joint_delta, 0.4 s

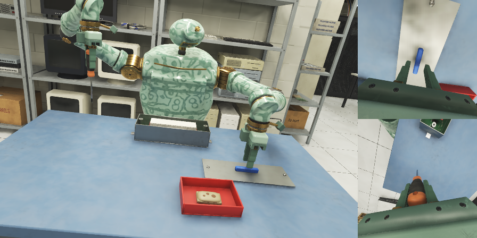R joints 162 61 -113 102 -115 144 -142, 430 -343 275, 1 0 -100, 80 60 1, 31. L joints 101 33 -76 68 126 -125 -13, 640 257 50, 0 0 -100, 100 0 0, 36. Torso joints 204. Base. Camera 1376 -26 463, -93 4 -36, 0 99 12

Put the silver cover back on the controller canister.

R501500500500500500500469 L464503508506456536478500 B500500500
